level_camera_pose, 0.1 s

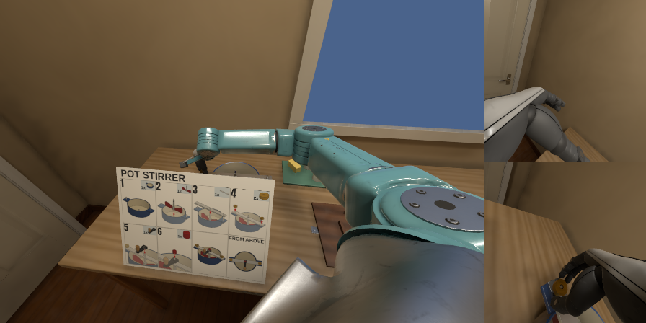R -156 462 489, 0 100 0, -45 0 89, 36, tips 14 21 124, 24 72 125, 6 72 126. L -431 31 179, 56 45 70, 77 3 -64, 96, tips 15 12 123, 21 -106 124, 4 -106 125. Base. Head -40 40. Camera 554, 0 64 76, 100 0 0
R461616372500600500455500589036t500500500i500500500m500500500 L392508295556545570577503436096t500500500i500500500m500500500 B500500500 E500500

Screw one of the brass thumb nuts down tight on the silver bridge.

R461616372500600500427500569037t500499500i500501500m500501500
